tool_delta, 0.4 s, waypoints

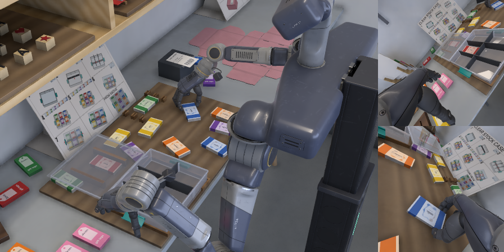R -1 1161 1606, 1 100 0, -97 1 -26, 46, tips 15 16 124, 23 77 125, 6 77 125, -10 40 63, -21 39 57. L -168 1015 899, 0 100 0, 64 0 -76, 96, tips 15 12 123, 21 -106 124, 4 -106 125, -13 -107 122, -28 -104 102. Base. Camera 1188, 0 62 79, 100 0 0

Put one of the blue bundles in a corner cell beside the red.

R525517473498495492485t501511498i500494499m500493499r500500497l501500497 L500500500 B500500500
